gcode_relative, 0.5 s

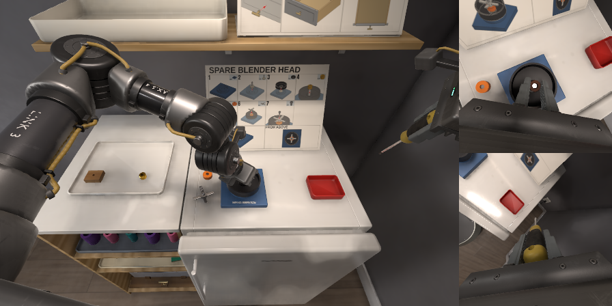R 526 -285 311, 42 -3 -91, 86 -31 41, 33. L 521 56 83, 49 -22 -84, -41 -91 0, 21. Base. Head 12 46. Camera 129 16 585, 67 14 -73, 21 -98 0

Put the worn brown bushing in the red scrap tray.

T1 G91 G1 X0.0 Y0.0 Z0.0 A0.0 B0.0 C0.0 S0.0
T2 G91 G1 X1.1 Y-4.1 Z6.9 A0.0 B0.1 C-0.3 S0.0
